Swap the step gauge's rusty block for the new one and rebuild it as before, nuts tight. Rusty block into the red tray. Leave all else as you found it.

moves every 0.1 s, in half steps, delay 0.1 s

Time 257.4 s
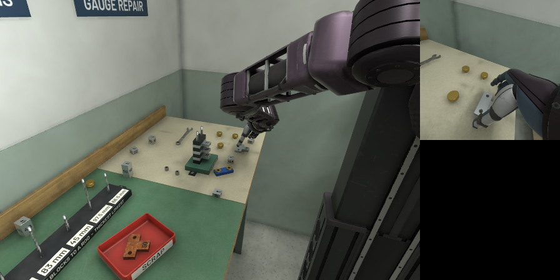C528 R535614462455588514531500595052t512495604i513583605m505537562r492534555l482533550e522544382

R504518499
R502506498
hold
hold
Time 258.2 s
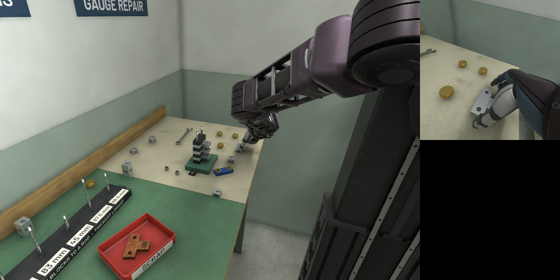C528 R536620463455588515532500595052t512495604i513583605m505537562r492534555l482533550e526547382

R502512498
hold
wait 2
Rt501505500i500494500
hold
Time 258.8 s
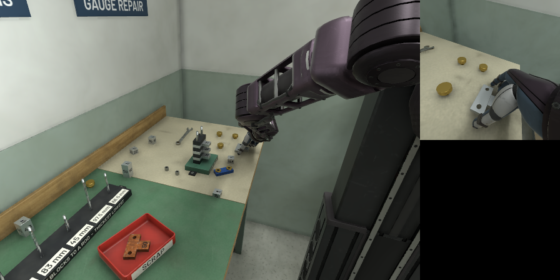C528 R536623463455588515532500595052t512495604i513583605m505537562r492534555l482533550e528548382

Rt500505500i500495500
Rt500505500i500495500
Rt500505500i500495500
Rt500506500i500495500
Ri500499500
Rt499503500i500497500
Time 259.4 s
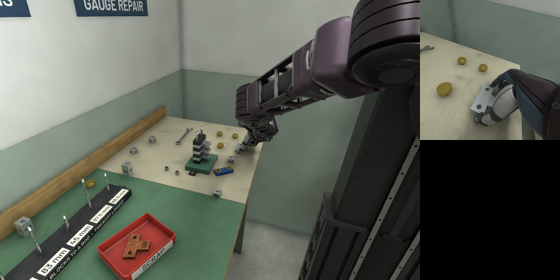C528 R536622463455588515532500595040t513503604i513574605m505537562r492534555l482533550e528548382

Rt500509500i501491500m500500499r500500499l500500499
Rt500514500i501484499m500500497r500500497l501500498
R502496498t500516500i501483499
R502484498t500517500i501483499m500500497l501500498
R502466498t500518499m500500497r500500498l500500498
R502436498r500500498e463462506
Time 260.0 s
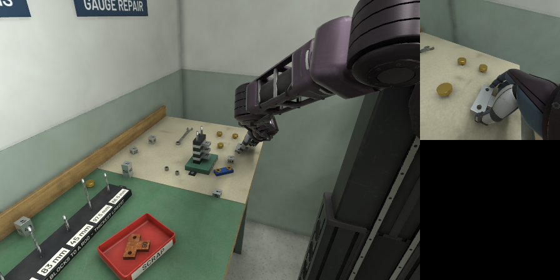C528 R536620463455588515532500595039t512503604i513572605m505537558r492534552l483533548e526547382

R502410498t502518499m500500497r500500498l500500498
R499390496
R495384493m500500498r500500498l500501498
R486382486m500500498r500500498
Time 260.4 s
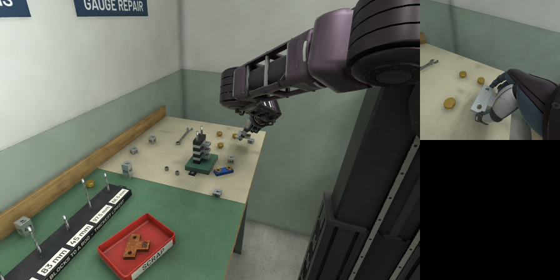C528 R535602463455588515532500595039t513504604i513573605m505537555r492534550l482533546e516537383

R472384476
R451404461500498500500m500501498r500501498l500501498
R432430446
R416460435
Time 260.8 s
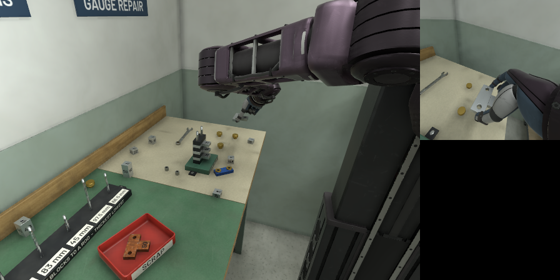C528 R527584457455588515531500595039t513504604i513573605m505538553r492534548l482535543e503527377

R407482430
R403496429r499501499
R403500429
R407500430
